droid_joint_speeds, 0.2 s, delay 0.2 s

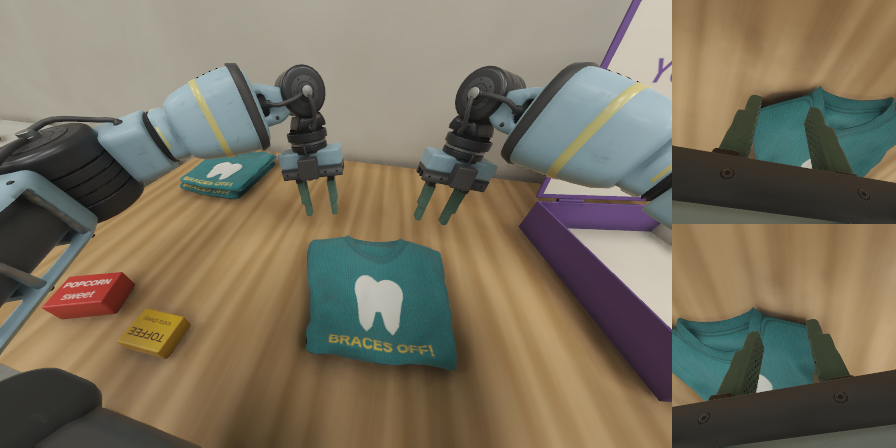R joints 136 12 -91 56 -70 98 35, 621 -74 74, -18 13 -98, 16 -97 -16, 42. L joints 132 29 -84 76 -73 97 59, 588 145 73, -15 -19 -97, 18 -97 16, 42. Torso joints 253. Base. Head 15 42. Camera 241 22 359, 72 19 -67, 26 -97 0

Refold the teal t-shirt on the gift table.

[-0.12, -0.52, -0.08, -0.98, -0.03, 0.24, -0.47, 0.62, -0.09, -0.24, -0.04, -0.42, 0.00, 0.06, -0.22, 0.64, 0.000, 0.000, 0.000, 0.00, 0.00, 0.00]
